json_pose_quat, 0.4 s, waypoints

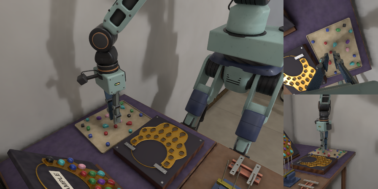R 523 -208 57, 0 0 -100, -17 -99 0, 19. Base. Camera 843 246 494, -60 -59 -54, -69 72 -3
{"arm": {"position": [0.523, -0.208, 0.057], "rotation": [0.001, 0.996, -0.084, -0.002], "gripper": 0.019}, "base": [0.000, 0.000, 0.000]}

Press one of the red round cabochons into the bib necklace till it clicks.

{"arm": {"position": [0.522, -0.209, 0.046], "rotation": [0.002, 0.997, -0.083, 0.000]}, "base": [0.000, 0.000, -0.001]}
